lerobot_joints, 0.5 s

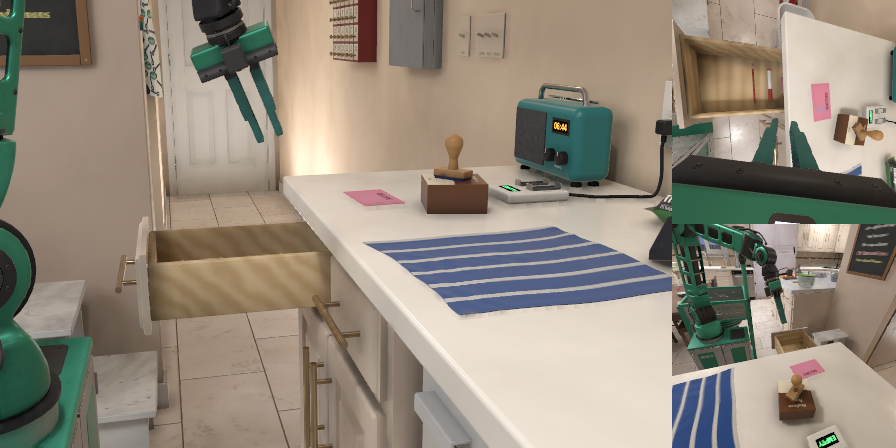R joints -32 5 27 108 22 44 138, 644 357 315, 37 18 -91, 92 -19 34, 22. Camera 479 -860 462, 22 94 -24, 97 -23 -1
{"j1.pos": -31.8, "j2.pos": 5.2, "j3.pos": 26.7, "j4.pos": 108.2, "j5.pos": 22.0, "j6.pos": 43.6, "j7.pos": 138.3, "grip.pos": 17}

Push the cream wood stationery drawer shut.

{"j1.pos": -46.1, "j2.pos": 5.5, "j3.pos": 35.9, "j4.pos": 114.5, "j5.pos": 42.0, "j6.pos": 40.1, "j7.pos": 144.4, "grip.pos": 8}
